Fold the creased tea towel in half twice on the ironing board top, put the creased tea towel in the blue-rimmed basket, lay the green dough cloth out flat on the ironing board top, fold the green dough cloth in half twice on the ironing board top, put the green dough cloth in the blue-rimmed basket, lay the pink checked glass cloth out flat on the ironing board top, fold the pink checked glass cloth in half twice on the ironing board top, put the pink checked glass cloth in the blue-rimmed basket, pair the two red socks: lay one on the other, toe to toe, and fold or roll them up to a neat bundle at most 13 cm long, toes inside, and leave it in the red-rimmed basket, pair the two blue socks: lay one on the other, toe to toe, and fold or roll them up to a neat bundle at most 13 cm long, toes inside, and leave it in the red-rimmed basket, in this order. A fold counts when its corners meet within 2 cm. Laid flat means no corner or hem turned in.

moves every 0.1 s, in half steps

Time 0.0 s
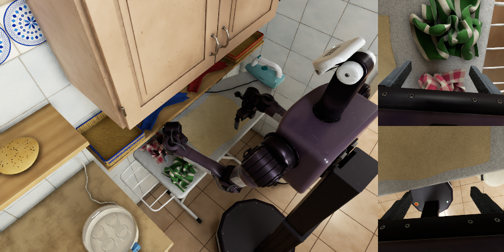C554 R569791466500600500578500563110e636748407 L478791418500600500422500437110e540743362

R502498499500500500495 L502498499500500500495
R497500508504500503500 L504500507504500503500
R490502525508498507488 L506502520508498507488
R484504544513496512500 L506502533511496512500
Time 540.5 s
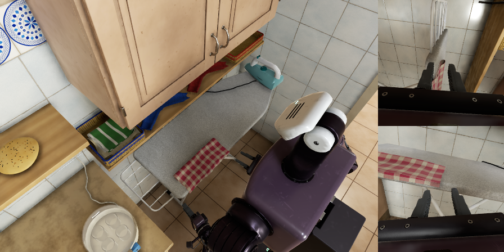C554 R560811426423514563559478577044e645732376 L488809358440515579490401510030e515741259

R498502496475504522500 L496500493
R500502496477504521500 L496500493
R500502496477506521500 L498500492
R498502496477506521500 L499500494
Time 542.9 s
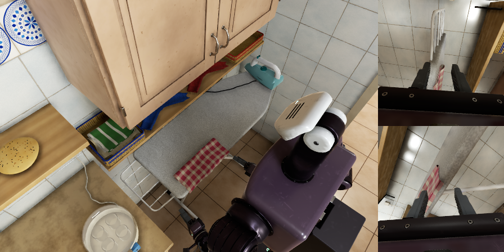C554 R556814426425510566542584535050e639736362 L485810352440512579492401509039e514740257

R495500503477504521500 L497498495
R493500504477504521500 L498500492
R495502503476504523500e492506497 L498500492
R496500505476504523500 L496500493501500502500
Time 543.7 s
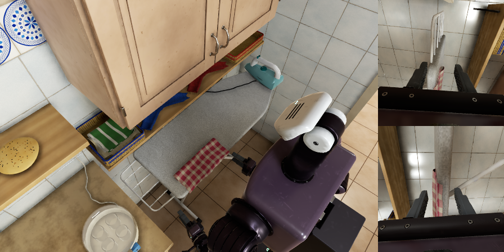C554 R553815428426509567511599500050e635738359 L483810349439511579493401509050e514740256

R489500510485504514500 L497500495
R483498515493502508500 L497500495
R480496517 L499500494501500502500
R482496518
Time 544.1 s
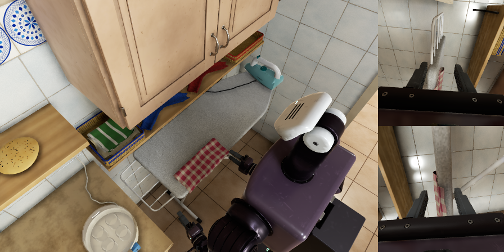C554 R549814432427508568506600495050e632739360 L483810348439511579494401508050e514739256

R486498516
R491498509 L500498500
hold
hold
hold
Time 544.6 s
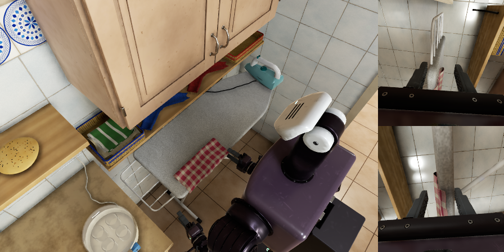C554 R547814434427508568506600495050e631740361 L483810348439510579494401508050e514739256

R502500499
hold
hold
L502498499
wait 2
R500496500500500500492 L502500499
R498492501500500500484
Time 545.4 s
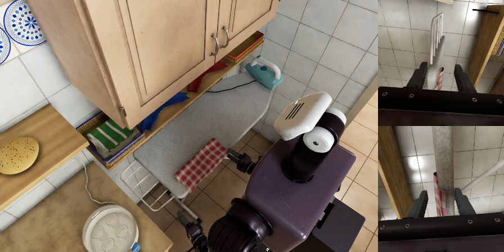C554 R547814434427508568506600495050e631740361 L483810348439510579494401508050e514739256

R498492501
R500492500500500500476
R502490499
R502492499
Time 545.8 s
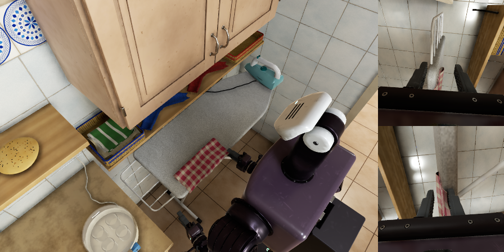C554 R547812434427508568506600495026e632739361 L483810348439510579494401508050e514739256

hold
hold
R502498499500500500488
hold
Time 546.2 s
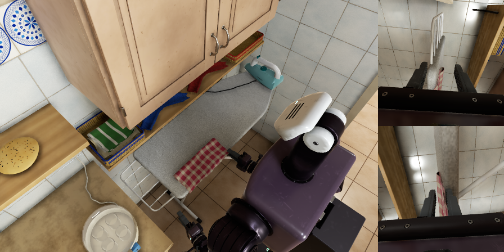C554 R547812434427509568507600494014e633739360 L483810348439510579494401508050e514739256

R502500499500500500486
R502504499
R502508499
hold
